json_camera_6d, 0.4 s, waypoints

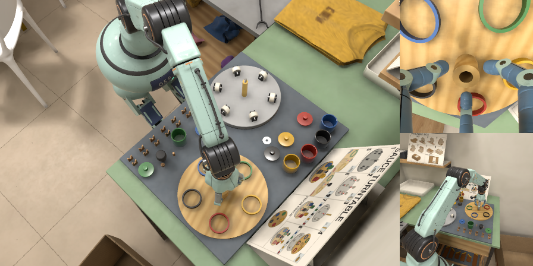R 67 164 1149, 6 44 89, 72 61 -35, 52, tips 0 -34 146, 29 17 147, -30 17 147. Base. Camera 1171, -7 -44 -89
{"arm": {"position": [0.067, 0.164, 1.149], "rotation": [0.696, -0.661, 0.279, 0.715, 0.605, -0.350], "gripper": 0.052, "thumb": [0.000, -0.034, 0.146], "index": [0.029, 0.017, 0.147], "middle": [-0.030, 0.017, 0.147]}, "base": [0.000, 0.000, 0.000]}

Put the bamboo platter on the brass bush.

{"arm": {"position": [0.068, 0.172, 1.165], "rotation": [0.696, -0.661, 0.279, 0.715, 0.605, -0.351], "gripper": 0.052, "thumb": [0.000, -0.034, 0.146], "index": [0.030, 0.017, 0.146], "middle": [-0.030, 0.017, 0.147]}, "base": [0.000, 0.000, 0.000]}
